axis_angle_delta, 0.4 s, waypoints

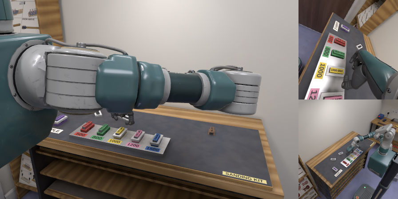R 453 -54 63, 0 0 -100, 34 94 0, 27, tips 16 18 107, 16 76 108, 6 43 74, -10 40 64, -21 39 59. Base. Camera -244 -396 456, 89 29 -36, 32 -95 1

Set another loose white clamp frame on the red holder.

position: 4.3 1.3 0.3; rotation: 0.00 -0.01 -1.00 30.0; gripper: 2.7; thumb: 0.0 0.0 0.0; index: 0.0 0.0 0.0; middle: 0.0 0.0 0.0; ring: 0.0 0.0 0.2; little: 0.0 0.0 0.0
base: 0.0 0.0 0.0
